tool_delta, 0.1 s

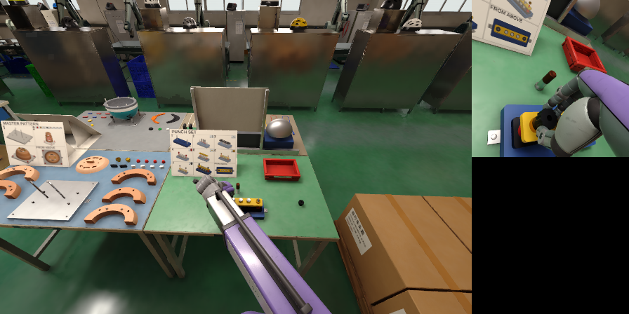R -64 775 585, -2 100 0, 62 1 79, 21, tips 15 30 121, 22 67 123, 4 66 123, -12 62 120, -28 64 107. Base. Camera 894, 0 66 75, 100 0 0

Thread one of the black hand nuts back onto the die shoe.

R500501501498498564485t502515495i498487497m500496498 B500500500
